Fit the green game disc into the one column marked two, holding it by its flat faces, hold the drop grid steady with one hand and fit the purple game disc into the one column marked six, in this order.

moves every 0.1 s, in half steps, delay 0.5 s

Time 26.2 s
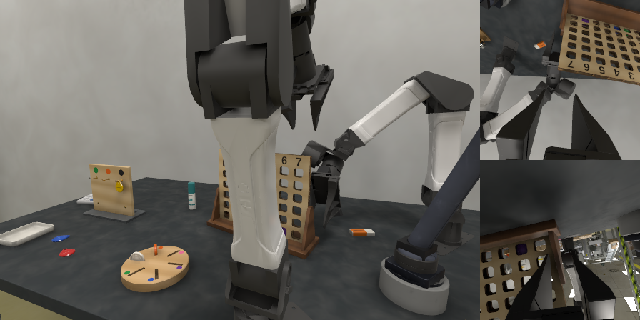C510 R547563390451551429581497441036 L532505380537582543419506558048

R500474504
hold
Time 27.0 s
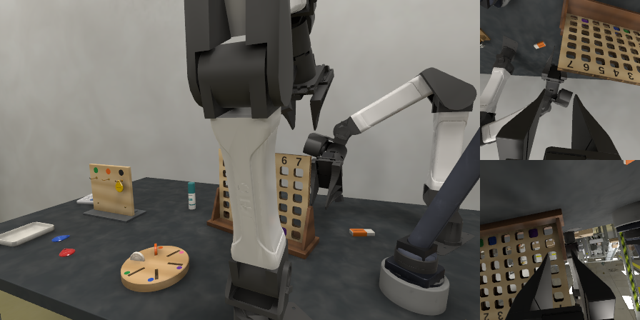C510 R551556399449550430581500441036 L532505380537582543419506558048

hold
hold
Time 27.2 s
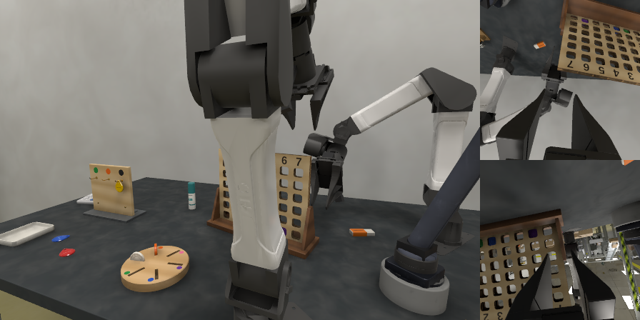C510 R551556399449550430581500441036 L532505380537582543419506558048

hold
hold
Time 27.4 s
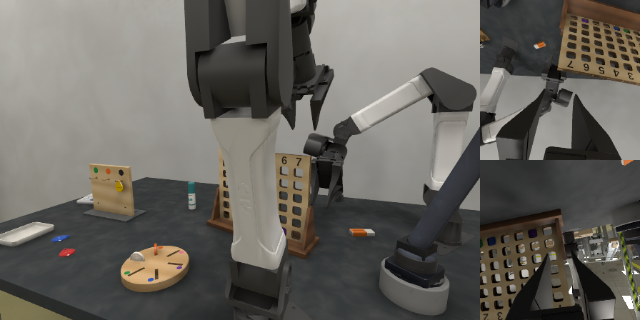C510 R551556399449550430581500441036 L532505380537582543419506558048

hold
hold
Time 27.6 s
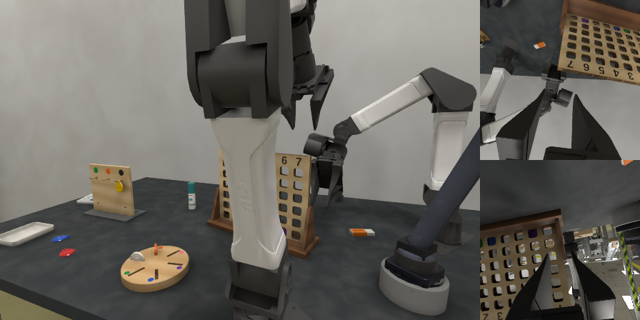C510 R551556399449550430581500441036 L532505380537582543419506558048

hold
hold
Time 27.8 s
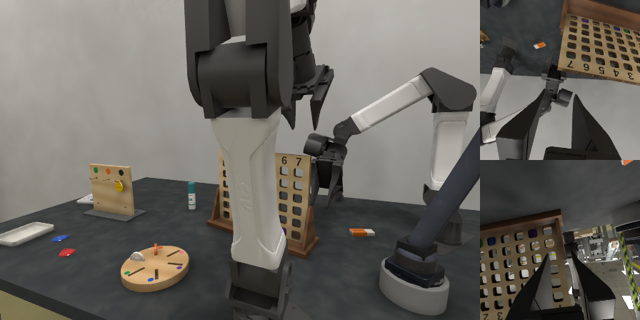C510 R551556399449550430581500441036 L532505380537582543419506558048

done
